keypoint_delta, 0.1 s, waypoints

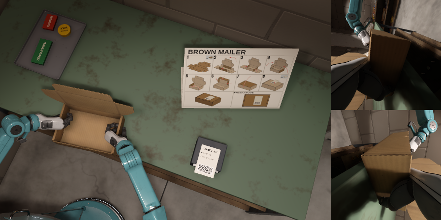R -181 1334 317, 20 73 66, -94 -4 33, 8, tips 12 34 123, 21 54 123, 4 59 124. L -413 1329 370, 22 78 59, -97 10 23, 4, tips 16 -37 122, 21 -56 123, 5 -57 124. Base. Camera 2173, 0 96 29, 100 0 0

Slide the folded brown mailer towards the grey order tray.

R502514496494496507508496502t505509497i500498499m500500500 L505518487498479525490481527t499493498i499504499m500501499 B500500500
